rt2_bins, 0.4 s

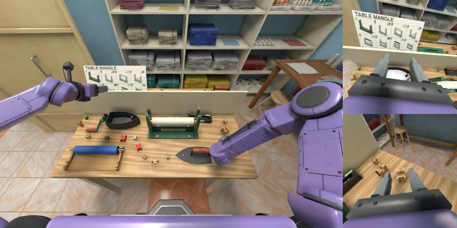R 452 -342 81, 56 -64 -53, -76 -66 0, 48. L 604 348 323, 82 -10 -57, -12 -99 0, 54. Base. Head 0 50. Camera 127 1 705, 64 0 -77, 0 -100 0

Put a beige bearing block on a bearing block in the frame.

0 131 124 118 128 128 126 125 128 128 128 128 128 128 107 128 128 128 128 128
